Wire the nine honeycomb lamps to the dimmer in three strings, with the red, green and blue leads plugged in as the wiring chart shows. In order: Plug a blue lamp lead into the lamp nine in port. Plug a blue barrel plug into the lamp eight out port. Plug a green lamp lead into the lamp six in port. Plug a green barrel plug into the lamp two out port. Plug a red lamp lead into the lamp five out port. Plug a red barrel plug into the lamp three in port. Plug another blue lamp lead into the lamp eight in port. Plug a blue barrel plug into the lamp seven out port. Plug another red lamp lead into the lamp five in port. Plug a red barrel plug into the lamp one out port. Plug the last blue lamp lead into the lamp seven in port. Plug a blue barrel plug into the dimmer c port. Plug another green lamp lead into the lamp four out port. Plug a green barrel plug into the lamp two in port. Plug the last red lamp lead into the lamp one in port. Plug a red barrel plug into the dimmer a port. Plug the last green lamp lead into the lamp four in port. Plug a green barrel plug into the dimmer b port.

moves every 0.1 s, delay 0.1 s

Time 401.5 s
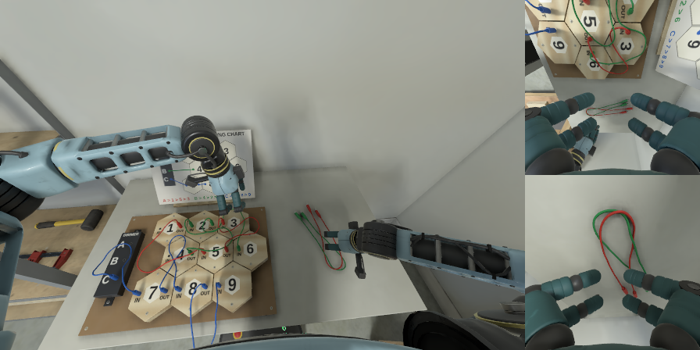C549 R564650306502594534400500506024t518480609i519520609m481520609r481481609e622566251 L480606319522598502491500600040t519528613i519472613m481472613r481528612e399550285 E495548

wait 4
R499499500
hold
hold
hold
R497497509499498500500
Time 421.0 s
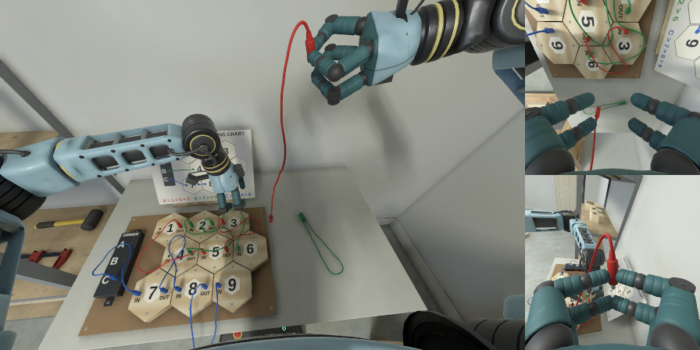C549 R514524324407530521512471595005t518490609i519511608m481505607r481495607e615548272 L480606320522598501492500600040t519528613i519472613m481472613r481528612e399550285 E495548

hold
R497500499 L503504498t500497497i500503497m500503497r500497497
R496500499 L508510497t500499500i500501500m500501500r500498500
R494500498 L516518495501500499500t500496498i500507497m500507497r500493497
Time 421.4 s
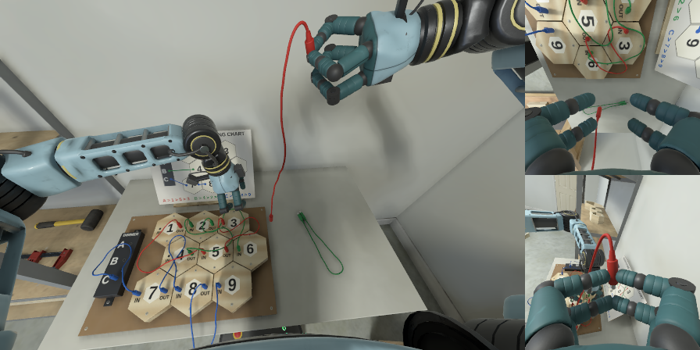C549 R513524324407530521512471595005t518490609i519511608m481505607r481495607e615548272 L481607320522598501492500600037t519526611i519474611m481474611r481526611e400551286 E495548

R494499498 L523524494t500497498i500502498m500502498r500497498
R495499498 L526528493t500498498
R496499498 L527528493t500498499i500503499m500503499r500497499
L523524493t500497498i500505498m500505498r500496498
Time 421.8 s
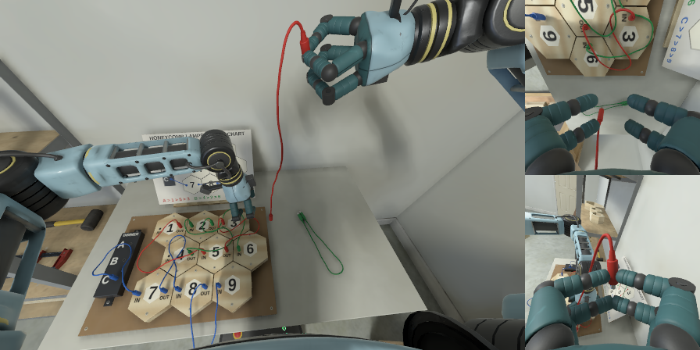C549 R512524324407530521512471595005t518490609i519511608m481505607r481495607e615548273 L488614319522597502492500600031t519524609i519476609m481476610r481523609e404554288 E495548

R498500498 L517518495t500494496i500510495m500510495r500491495
L510512496t500498499i500503499m500503499r500497499
L505506497t500496498i500506497m500506497r500494497
Lt500500502i500497503m500497503r500503503
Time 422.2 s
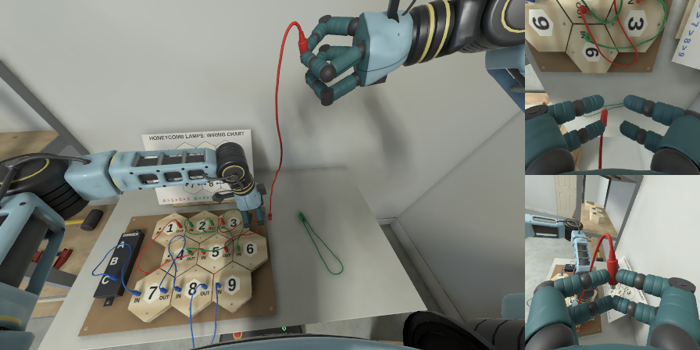C549 R511524323407530521512471595005t518490609i519511608m481505607r481495607e614548273 L494621317523597502492500600020t519520607i519483607m481483607r481517607e409557291 E495548

Lt500501502
R499499499 L500500499
Li500498501m500498501
hold
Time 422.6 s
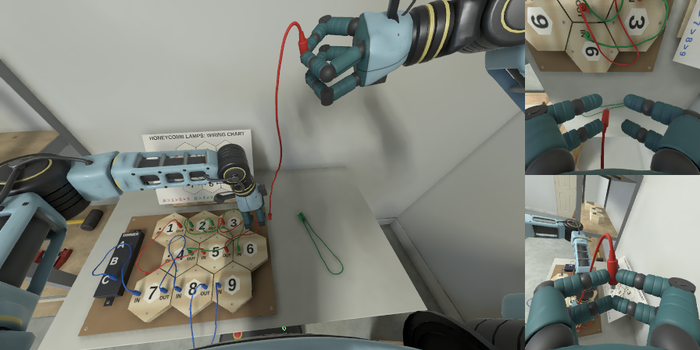C549 R511524324407530521512471595005t518490609i519511608m481505607r481495607e614548273 L494621317523597502492500600023t519520609i519481609m481481609r481519609e410557291 E495548

hold
hold
hold
hold
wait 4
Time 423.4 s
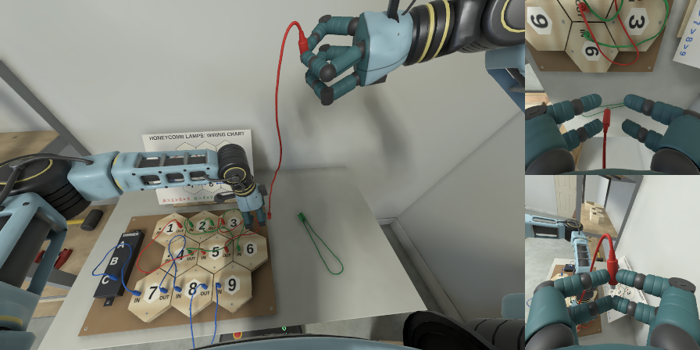C549 R511524324407530521512471595005t518490609i519511608m481505607r481495607e614548273 L495621317523597502492500600024t519520609i519480609m481480609r481520609e410557291 E495548

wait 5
L502501496502500499500
L506502493503500498500
L509502492503500498500
L511501494t500495500i500505500m500505500r500495500
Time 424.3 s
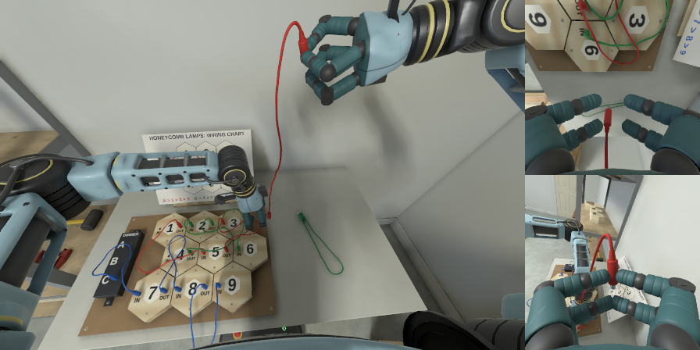C549 R511524324407530521512471595005t518490609i519511608m481505607r481495607e614548273 L496621316524597504492498600024t519520609i519480609m481480609r481520609e410558291 E495548

L509501496
L507500498t500495500i500505500m500505500r500495500
Lt500495500i500505500m500505500r500495500
Lt500495500i500505500m500505500r500495500
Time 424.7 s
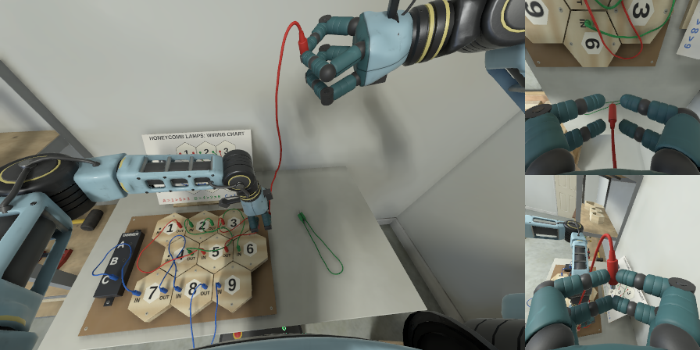C549 R511524324407530521512471595005t518490609i519511608m481505607r481495607e614548274 L499622315524597505492497600014t519515609i519485609m481485609r481515609e412558292 E495548

Lt500495500i500505500m500505500r500495500
Lt500495500i500505500m500505500r500495500
Lt500495500i500505500m500505500r500495500
Lt500495500i500505500m500500499r500500499
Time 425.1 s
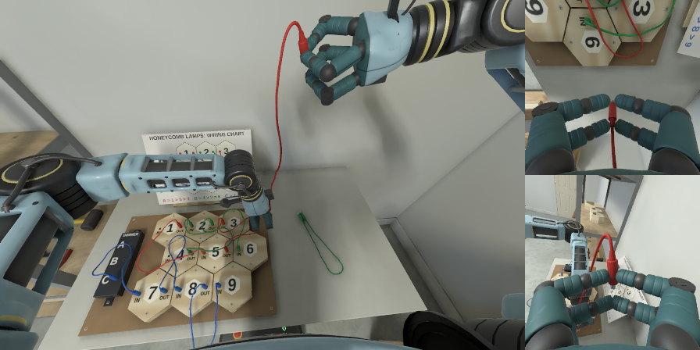C549 R511524324407530521512471595005t518490609i519511608m481505607r481495607e614548274 L499622315525597505492497600002t519509609i519490609m481490610r481510609e413558292 E495548

Lt500495500i500505500m500500499r500500499
Lt500495500i500506500
Lt500495499i500506499
Lt500498498i500503497m500502499r500498499
Lt500497496i500505494m500504497r500496497
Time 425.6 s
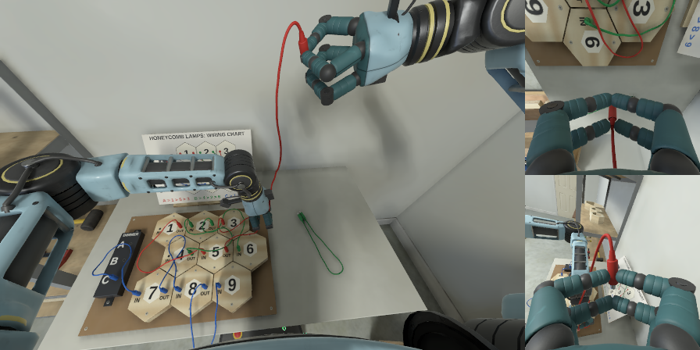C549 R511524324407530521512471595005t518490609i519511608m481505607r481495607e614548273 L499622315525597505492497600000t519505610i519493611m481491609r481509609e413558292 E495548

Li500505495r500497498
Lt500495496i500508494m500506496r500494496
Lt500494495i500510493m500508495r500492495
hold
Lt500494496
hold
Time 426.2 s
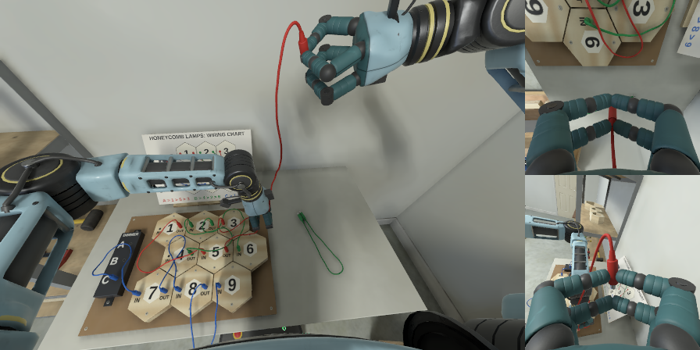C549 R511524324407530521512471595005t518490609i519511608m481505607r481495607e614548273 L499622315525597505492497600000t519504609i519494610m481491609r481509609e413558292 E495548

R496505498 L494499499500498500500
R491513498500498500500 L485498498500494500500
R481529499500496500500 L469496498499489500500
R471547500500493500500 L449495499499485500500
R463562500499491501500 L434495500498484501500e451493470
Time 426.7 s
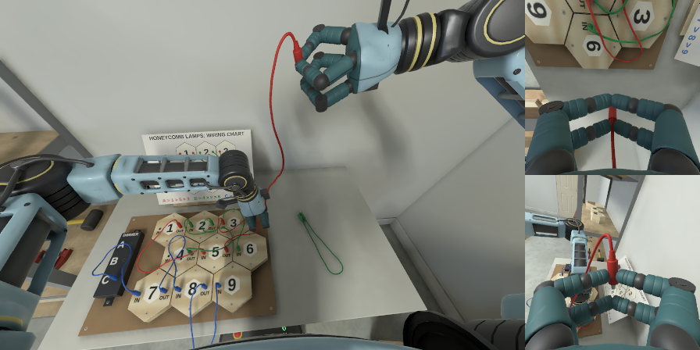C549 R509528324407530519510471595005t518490609i519511608m481505607r481495607e614549274 L495621315524597506486497599000t519504610i519494610m481491609r481509609e408558290 E495548

R460569501499491501500 L427496501498485501500e448492463
R459572501499491501500e483526521 L425498501498486501500
R461572502500492500500 L425499500499487501500
R462573502500492500500 L425501500499487501500
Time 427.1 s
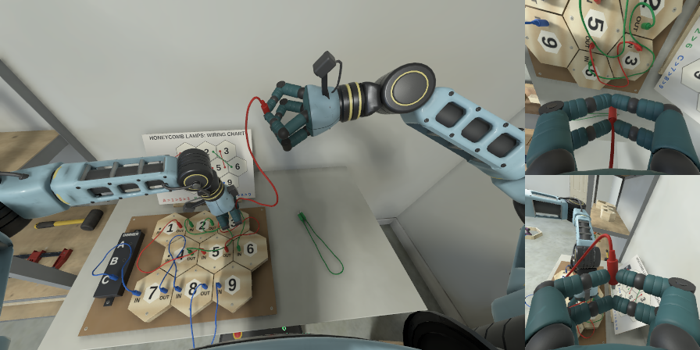C549 R495553324405529508499472596005t518490609i519511608m481505607r481495607e609559282 L470620316522597509467499594000t519504610i519494610m481491609r481509609e388555275 E495548

R463574501500493500500 L425503501499488501500
R464575502499493500500 L425505501498488500500
R465575502499493500500e468539516 L424507502499488500500
R467575502499493500500e466540512 L425510502499488501500
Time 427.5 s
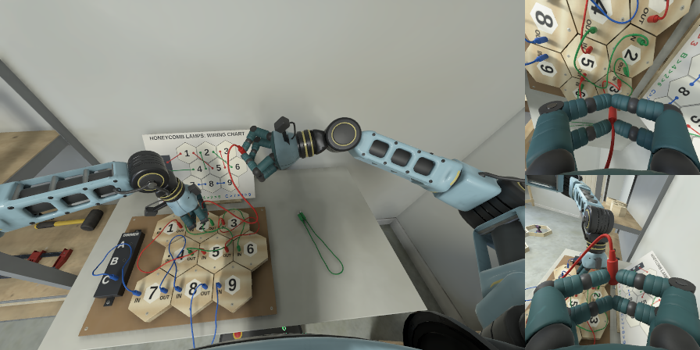C549 R482578326404528499491472596005t518490609i519511608m481505607r481495607e600572288 L445621317521597511454500589000t519504610i519494610m481491609r481509609e376556258 E495548

R468576501500493500500e464541508 L426513501499488501500
R470576501500493501500e461543504 L428517501499487501500
R473578501500493501500e459543500 L429522502499486501500
R477570500500494500500 L434530502499485500500
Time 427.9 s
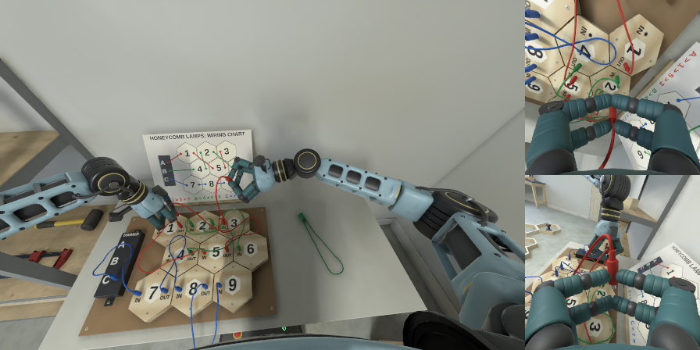C549 R473600326404528491483473595005t518490609i519511608m481505607r481495607e590583290 L423625318520597513443501582000t519504610i519494610m481491609r481509609e373556247 E495548

R483556499499496500500 L441540501499483500500
R490537499 L454543500500484501500
R496519499500499500500 L471539500500487501500
Rt500508494i501488490 L487529499500491501500
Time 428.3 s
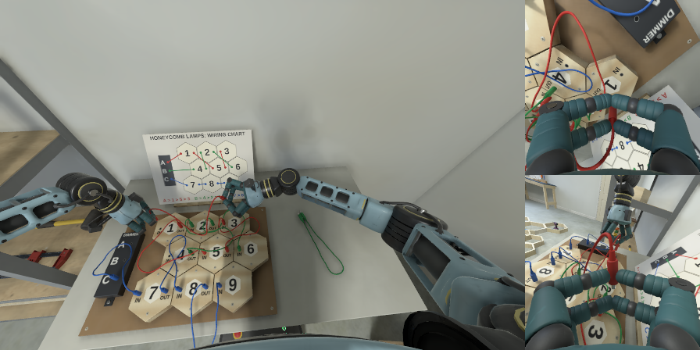C549 R466621326405527485478474594005t518490609i519511608m481505607r481495607e580594289 L402637319518597515429502571000t519504610i519494610m481491609r481509609e372558242 E495548

L496516499
hold
hold
hold
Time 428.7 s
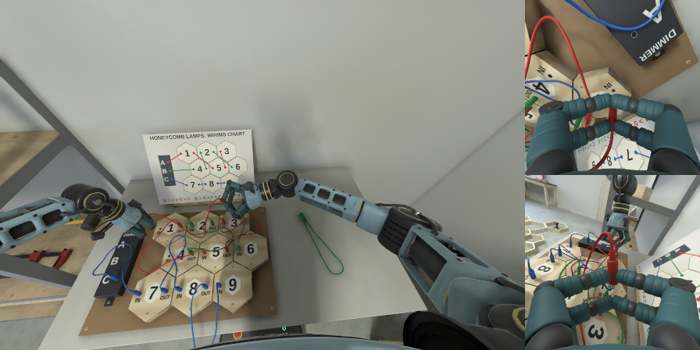C549 R465623326405527484477473594005t519490608i519511608m481505607r481495607e578595289 L399645319516597516424502565000t519504610i519494610m481491609r481509609e372560243 E495548

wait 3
R503499500 L503498500
hold
R503499500
hold
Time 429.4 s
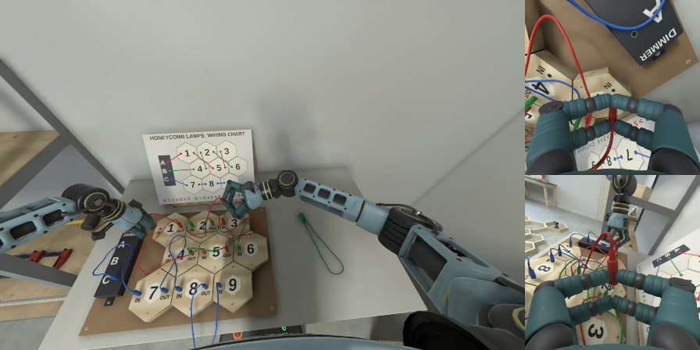C549 R466623326405527485477473594005t519490608i519511608m481505607r481495607e579595289 L399645319516597516424502565000t519504610i519494610m481491609r481509609e372560243 E495548

hold
hold
L501506499502500498500
L501512500503500497500
L501516499502500497500
